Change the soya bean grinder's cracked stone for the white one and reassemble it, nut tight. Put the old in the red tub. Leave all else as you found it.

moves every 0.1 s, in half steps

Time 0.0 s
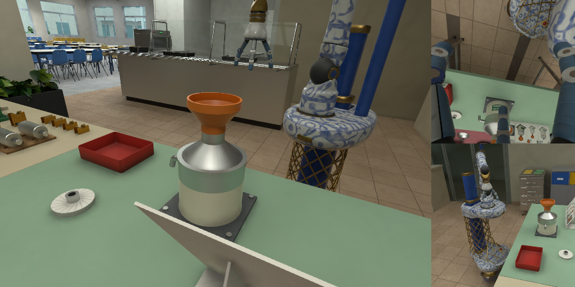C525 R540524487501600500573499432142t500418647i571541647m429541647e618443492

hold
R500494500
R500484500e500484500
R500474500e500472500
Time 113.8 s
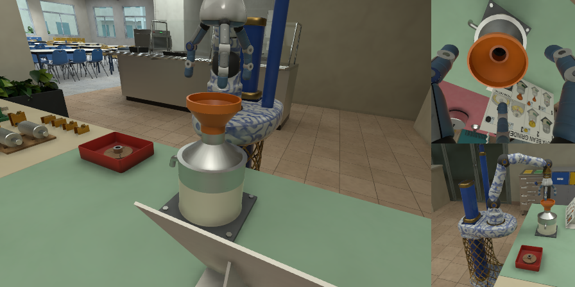C525 R505517372500600500589500455134t500423647i565536647m435536647e510443452

R568464562
R580480572m498502500
R583490573
R583496573
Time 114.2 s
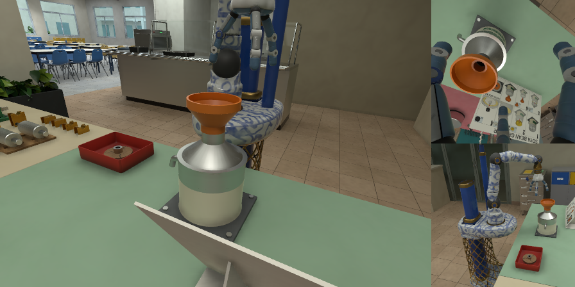C525 R521512386499600499589500455142t500417646i571541646m429541646e513439466

R578500570
R572500563
R557500550
R541500536
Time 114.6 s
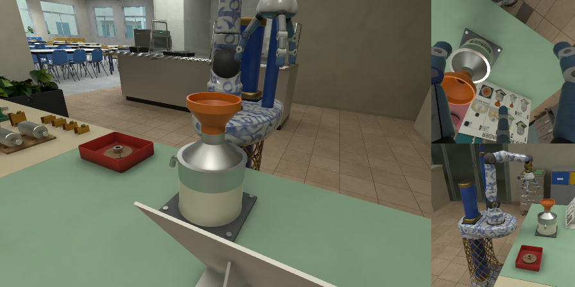C525 R534512398499600499589501455142t500417646i571541646m429541647e514439477

R521502519
hold
R500500500501500498500
hold
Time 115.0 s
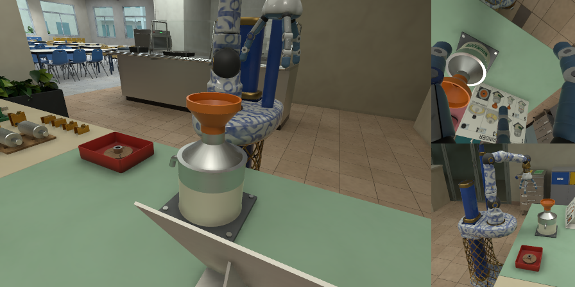C525 R538512402500600500589500455142t500417646i571541646m429541647e514439478

hold
hold
hold
hold
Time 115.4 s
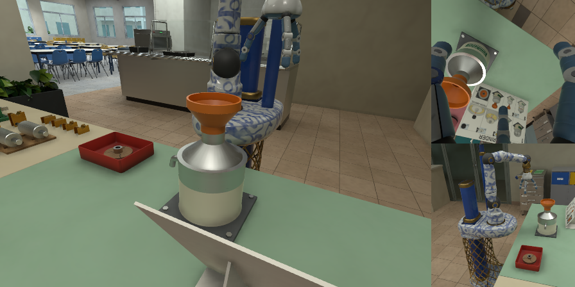C525 R538512402500600500589500455142t500417646i571541646m429541647e514439478

hold
hold
hold
hold
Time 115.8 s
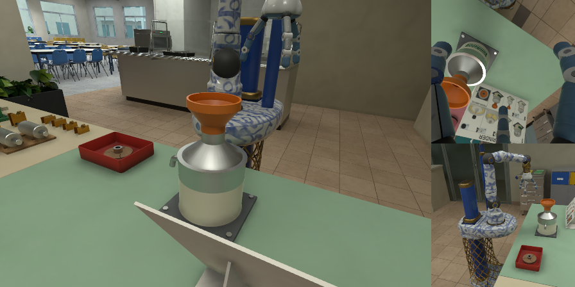C525 R538512402500600500589500455142t500417646i571541646m429541647e514439478

done
